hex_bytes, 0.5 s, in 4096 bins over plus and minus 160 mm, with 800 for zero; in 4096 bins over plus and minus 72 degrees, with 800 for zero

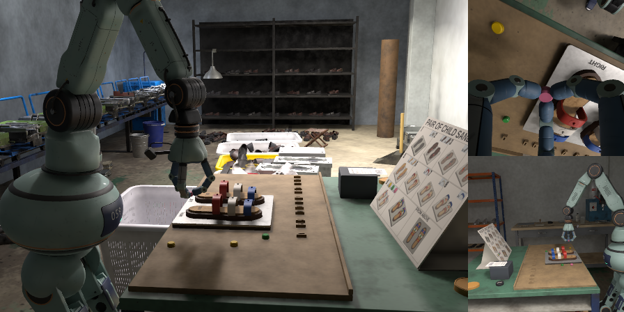R -114 337 1114, 0 100 0, 21 0 98, 13, tips 0 -15 131, 13 7 131, -12 7 131. Base. Camera 1299, 0 21 98, 100 1 0

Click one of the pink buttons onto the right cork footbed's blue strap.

311BF97FE804801A2AFFF800800800800800800800800800800800800
